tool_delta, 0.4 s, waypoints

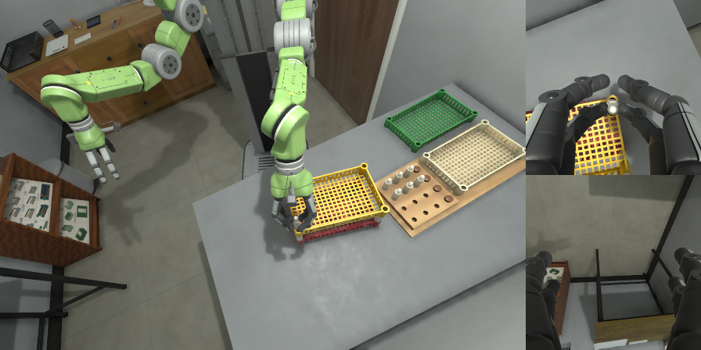R -633 575 429, -17 96 -24, 49 -13 -86, 126, tips 18 -74 147, 18 74 147, -18 74 147, -18 -74 147. L -25 571 189, -1 87 -50, -100 0 2, 8, tips 18 12 146, 18 -12 146, -18 -13 147, -18 12 148. Base. Camera 807, -16 86 49, 98 18 0

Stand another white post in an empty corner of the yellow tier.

R500500500500500500500i500500500m500500500 L499500506500500500501t500500500i500500500m500508497r500492496 B500500500
